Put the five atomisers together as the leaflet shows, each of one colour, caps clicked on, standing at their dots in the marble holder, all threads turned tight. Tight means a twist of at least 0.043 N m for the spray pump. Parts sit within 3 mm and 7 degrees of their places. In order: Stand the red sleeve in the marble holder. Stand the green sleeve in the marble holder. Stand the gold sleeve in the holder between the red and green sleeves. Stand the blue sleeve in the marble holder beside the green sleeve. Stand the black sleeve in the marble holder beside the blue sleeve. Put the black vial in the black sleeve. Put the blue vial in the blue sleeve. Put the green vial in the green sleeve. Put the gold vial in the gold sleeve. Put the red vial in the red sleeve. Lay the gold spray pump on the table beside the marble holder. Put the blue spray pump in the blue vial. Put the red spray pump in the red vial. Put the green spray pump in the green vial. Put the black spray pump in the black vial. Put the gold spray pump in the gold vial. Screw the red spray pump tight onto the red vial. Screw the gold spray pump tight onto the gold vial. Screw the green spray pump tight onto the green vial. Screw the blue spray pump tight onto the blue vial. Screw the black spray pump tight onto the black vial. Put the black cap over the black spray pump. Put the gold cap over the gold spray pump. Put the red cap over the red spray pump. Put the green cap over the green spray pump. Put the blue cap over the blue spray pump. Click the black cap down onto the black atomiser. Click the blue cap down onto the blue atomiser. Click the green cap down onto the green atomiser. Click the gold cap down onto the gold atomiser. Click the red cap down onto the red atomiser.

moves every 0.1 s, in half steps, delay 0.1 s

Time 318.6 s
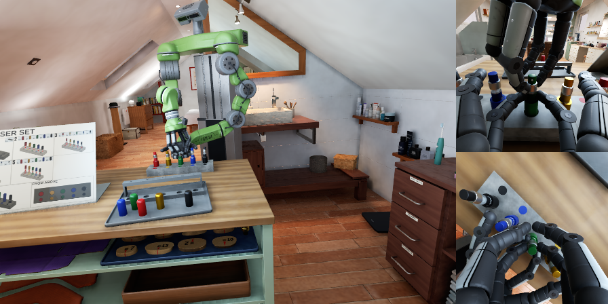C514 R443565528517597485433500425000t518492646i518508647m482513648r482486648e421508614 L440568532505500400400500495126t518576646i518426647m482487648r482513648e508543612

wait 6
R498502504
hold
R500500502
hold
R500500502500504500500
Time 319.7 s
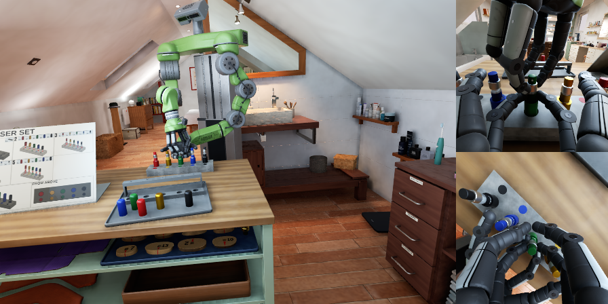C514 R443565528517597485433500425000t518492646i518508647m482513648r482486648e421508614 L440568532505500400400500495126t518576646i518426647m482487648r482513648e508543612

R498500500500524500500
R496500498500550500500
R492500498500576500500
R490500498500596500500
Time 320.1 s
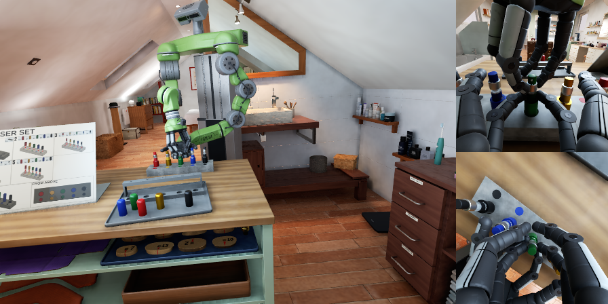C514 R442565527514597482421500439000t518492646i518508647m482513648r482486648e421509614 L440568532505500400400500495126t518576646i518426647m482487648r482513648e508543612

R488500500500604500500
R488500500498606500500
R488500502498606500500
R488500506500606500500
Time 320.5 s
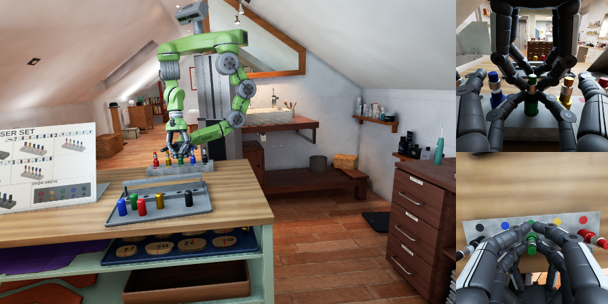C514 R439565527496597478402500520000t518492646i518508647m482513647r482486648e425512615 L440568532505500400400500495126t518576646i518426647m482487648r482513648e508543612

R488500508500606500500
R490500510500604500500
R492500512500606500500
R494500512500606500500
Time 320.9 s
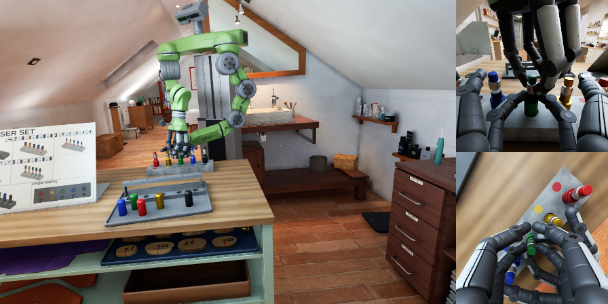C514 R437565528483597486438500578000t518492646i518508647m482513647r482486648e427512611 L440568532505500400400500495126t518576646i518426647m482487648r482513648e508544612

R496500512500604500500
R498500514500606500500
R500500514500606500500
R502500514500604500500
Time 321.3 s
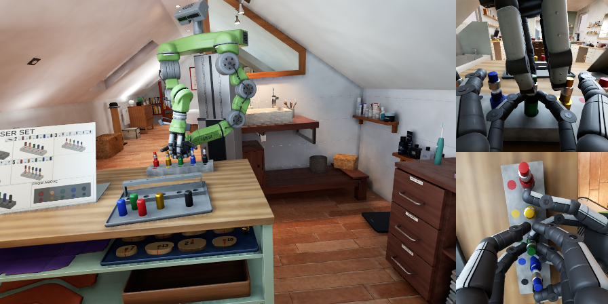C514 R436565531478598503513500599000t518492646i518508647m482513647r482486648e429510604 L440568532505500400400500495126t518576646i518426647m482487648r482513648e508543612

R504500514500604500500e495490472
R506500512500606500500
R508500510500606498500
R510500508500604498500e484510488
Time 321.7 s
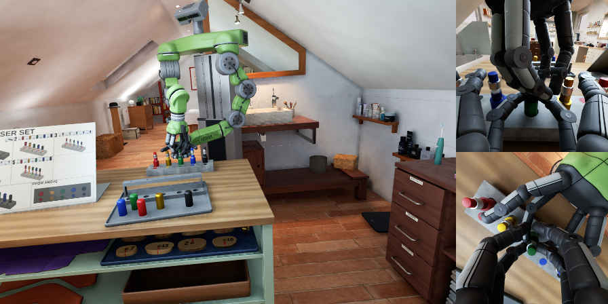C514 R438565534486598518580500560000t518492646i518508647m482513647r482486648e429508598 L440568532505500400400500495126t518576646i518426647m482487648r482513648e508543612

R510500506500606500500e484510494 Le498496500
R510502504500606500500e482514500
R510502500500604498500
R510500500500604498500
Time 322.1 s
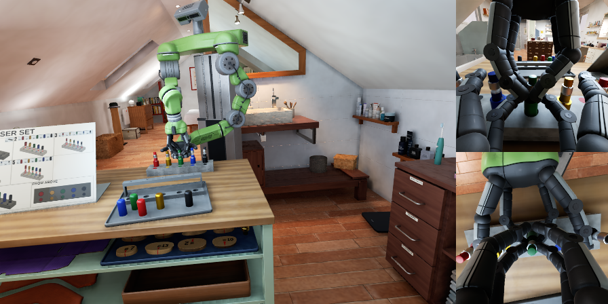C514 R441565534503598522599500485000t518492646i518508647m482513648r482486648e425511597 L440568532505500400400500495126t518576646i518426647m482487648r482513648e508543612

R508502498500606498500
R508502496500606498500
R506500494500606498500
R504500492500606498500
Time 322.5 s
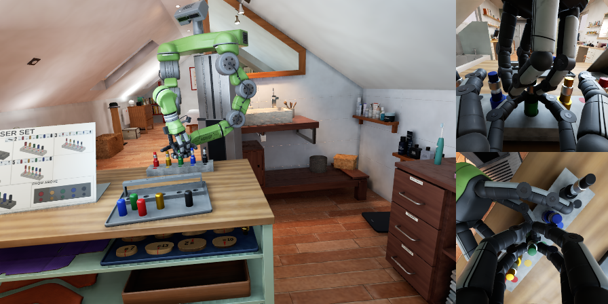C514 R443566533518598513559500419000t518492646i518508647m482513648r482486648e422521600 L440568532505500400400500495126t518576646i518426647m482487648r482513648e508543612

R502500490500606498500
R500500490500602500500
R500500494500586500500
R498500496498564500500
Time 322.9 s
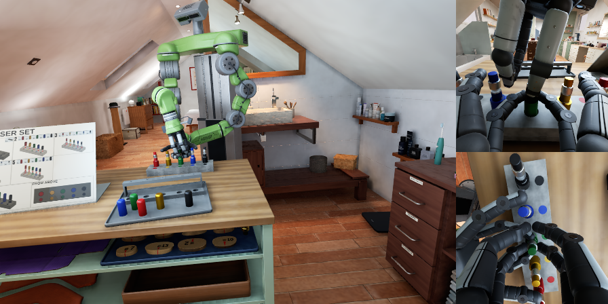C514 R444566529522597495476500403000t518492646i518508647m482513648r482486648e421531605 L440568532505500400400500495126t518576646i518426647m482487648r482513648e508543612

R498500498498536498500
hold
R500500502500502500500
hold
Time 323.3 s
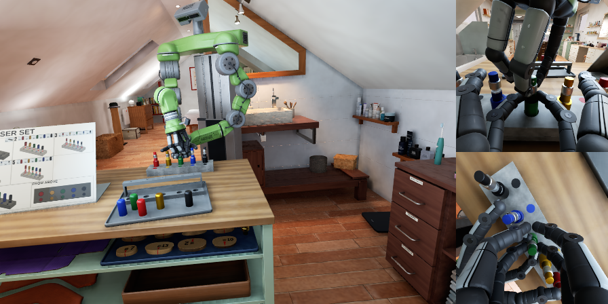C514 R443566529521597489455500411000t518492646i518508647m482513648r482486648e421533607 L440568532505500400400500495126t518576646i518426647m482487648r482513648e508543612

R500500502
Rm500504500r500495500
Rm500511500r500489500
Rm500513499r500487499
Rm500511500r500490500
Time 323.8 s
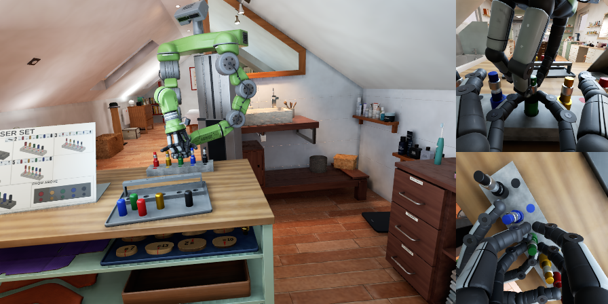C514 R444566529520597489455500411000t518492646i518508647m482516648r482483648e421533606 L440568532505500400400500495126t518576646i518426647m482487648r482513648e508543612

Rm500501499r500500499
Rm500496500r500505500
Rm500494499r500506499
hold
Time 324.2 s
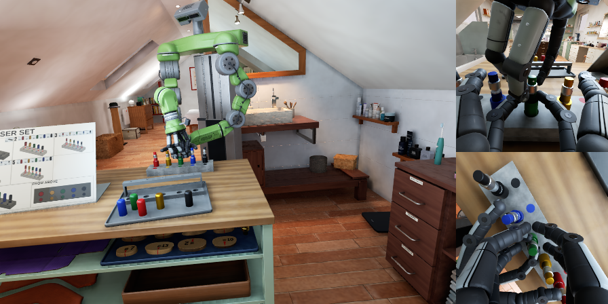C514 R444566529520597489455500411000t518492646i518508647m482523647r482478647e421533607 L440568532505500400400500495126t518576646i518426647m482487648r482513648e508543612

hold
Rm500499500
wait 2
R500498504500478500500
R502498508500452500500
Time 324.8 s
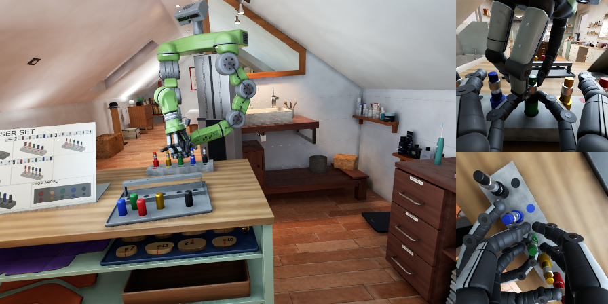C514 R444566529521597491461500408000t518492646i518508647m482520647r482480647e421532606 L440568532505500400400500495126t518576646i518426647m482487648r482513648e508543612

R500498510500430502500
R500500512500412502500
R500498512500406500500
R498496512500404500500
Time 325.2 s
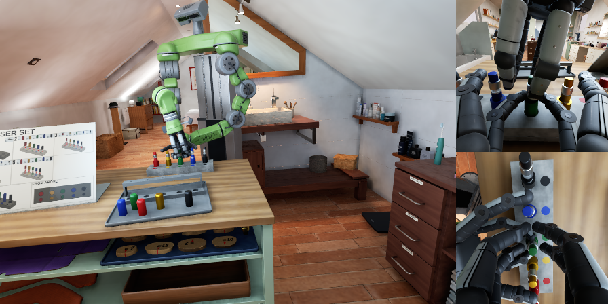C514 R444566531522598502512500401000t518492646i518508647m482520647r482480647e421529603 L440568532505500400400500495126t518576646i518426647m482487648r482513648e508543612

R494496512500404500500
R494498512500404500500
R492498510500404500500
R492498508500406500500
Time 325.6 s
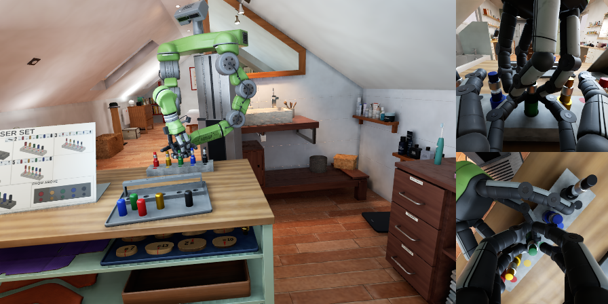C514 R442566534514597518580500440000t518492646i518508647m482520647r482480647e423518598 L440568532505500400400500495126t518576646i518426647m482487648r482513648e508543612

R492498506500422500500e512448490 Le500502500
R494498506500442500500
R496498504500468500500
R498500504
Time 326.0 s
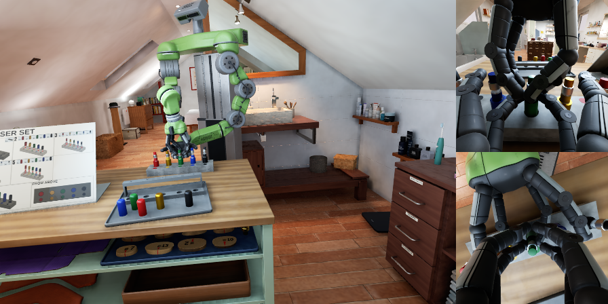C514 R441565534505597522598500479000t518492646i518508647m482520647r482480647e425510596 L440568532505500400400500495126t518576646i518426647m482487648r482513648e508543612

hold
hold
Rm500492500r500509500
Rm500485498r500515498
hold
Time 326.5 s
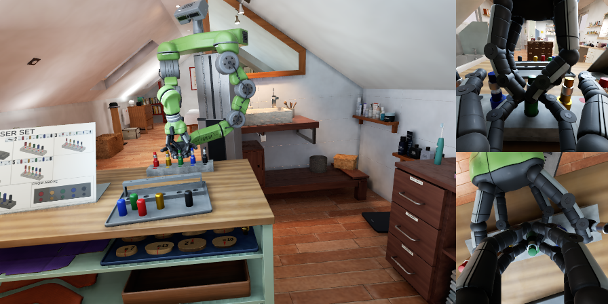C514 R441565534505597522598500480000t518492646i518508647m482515647r482485647e425510596 L440568532505500400400500495126t518576646i518426647m482487648r482513648e508543612

Rm500484495r500512496
Rm500482494r500517494
hold
hold
hold
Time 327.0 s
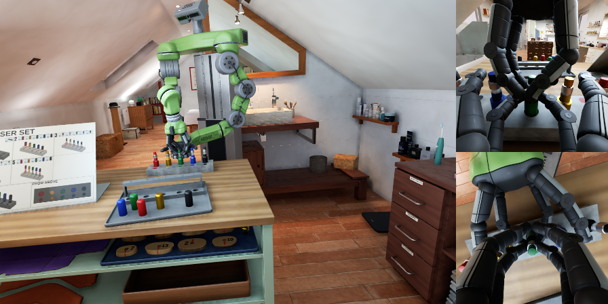C514 R441565534505597522598500480000t518492646i518508647m482514648r482486648e425510596 L440568532505500400400500495126t518576646i518426647m482487648r482513648e508543612

hold
R500500502500518500500
R504500502500540500500
R506500500500560500500
R506500498500574500500
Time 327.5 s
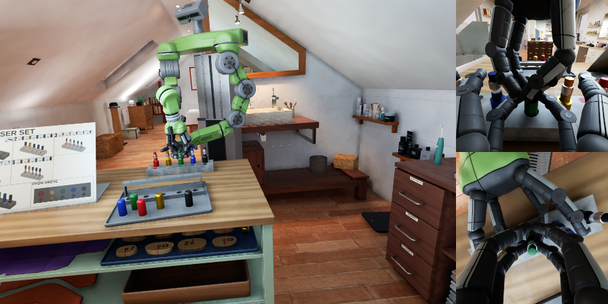C514 R442565534510597520589500455000t518492646i518508647m482514648r482486648e424513597 L440568532505500400400500495126t518576646i518426647m482487648r482513648e508543612

R506500498500582500500
R506500496500580500500
R504500496500568500500
R502500498500550500500
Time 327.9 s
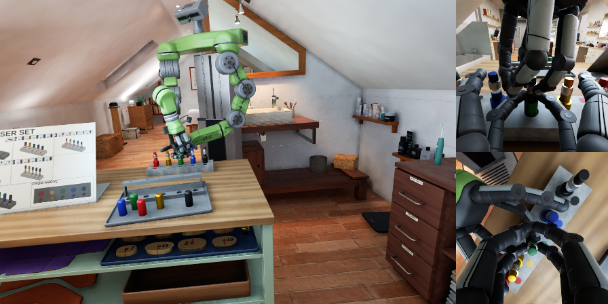C514 R443565532519597512551500414000t518492646i518508647m482514648r482487648e422521600 L440568532505500400400500495126t518576646i518426647m482487648r482512648e508543612

R500500500498528500500
hold
hold
Rm500504500r500495500
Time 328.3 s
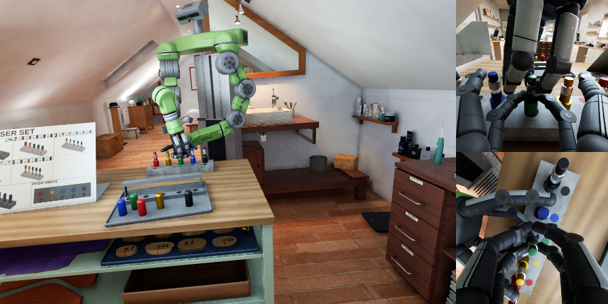C514 R444566532520598509540500408000t518492646i518508647m482514648r482487648e422523601 L440568532505500400400500495126t518576646i518426647m482486648r482512648e508543612

R500498502m500507500r500489500
Rm500510500r500487499
Rm500507500r500490500
Rm500501499r500499500
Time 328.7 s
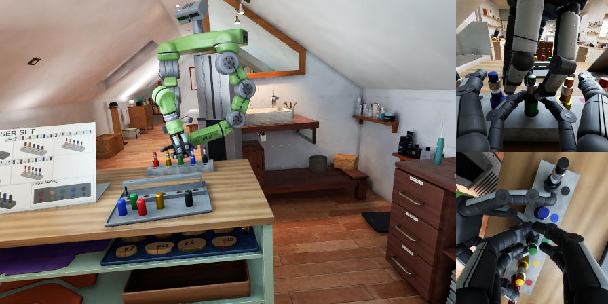C514 R444566532520598509540500408000t518492646i518508647m482521648r482477647e422523601 L440568532505500400400500495126t518576646i518426647m482487648r482512648e508543612

Rm500497499r500504500
Rm500497499
Rm500498499r500504499
hold
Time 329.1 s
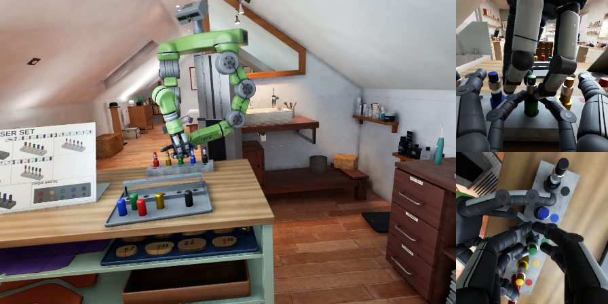C514 R444566532520598509540500408000t518492646i518508647m482519647r482480647e422523601 L440568532505500400400500495126t518576646i518426647m482487648r482512648e508543612

hold
Rm500485497r500515498
hold
Rm500487498r500513498
Rm500484496r500517495
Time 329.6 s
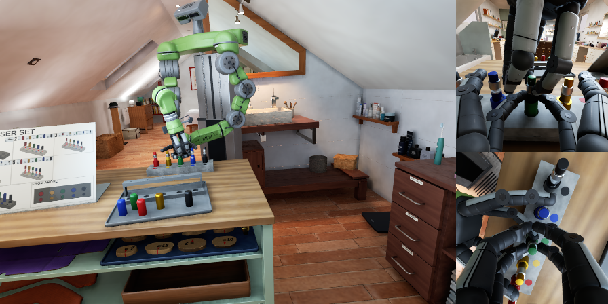C514 R444565532520598509540500408000t518492646i518508647m482514647r482486647e422523601 L440568532505500400400500495126t518576646i518426647m482487648r482512648e508543612

Rm500483495r500518494
hold
hold
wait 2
R500500500502518498500
